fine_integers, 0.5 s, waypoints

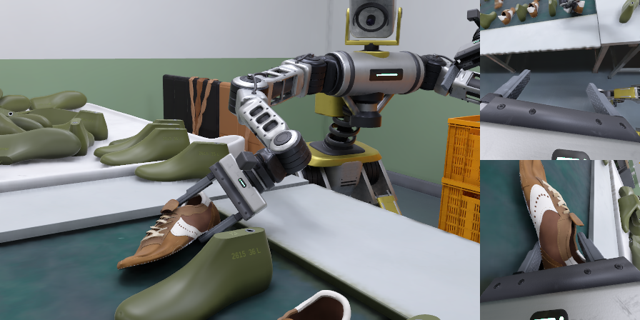R 431 -695 25, -22 -80 -56, -55 -37 75, 66. L 365 21 256, 27 -73 -62, -93 -5 -35, 110. Camera 1223 -983 324, -88 42 -22, 43 90 1
43133,-69485,2542,20302,-7563,1027,6621,36472,2089,25564,17129,-19217,11570,11000

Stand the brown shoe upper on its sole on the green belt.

44933,-68138,2971,20331,-7583,1030,7206,36470,2089,25564,17129,-19217,11570,11000
